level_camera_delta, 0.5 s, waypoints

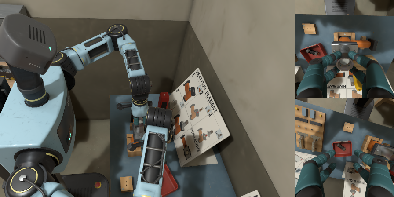R 74 686 353, 1 100 0, -38 0 93, 43, tips 19 -30 131, 19 30 131, -19 30 131, -19 -30 131. L 31 736 541, 7 100 1, -13 0 99, 14, tips 19 15 130, 19 -15 130, -19 -15 130, -19 15 130. Base. Camera 946, 6 73 68, 100 -9 0

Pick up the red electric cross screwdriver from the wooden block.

R500500500500500500501t500500500i500500500m500500500r500500500 L503500499500500500486t500491497i501515493m501515494r501484493 B500500500
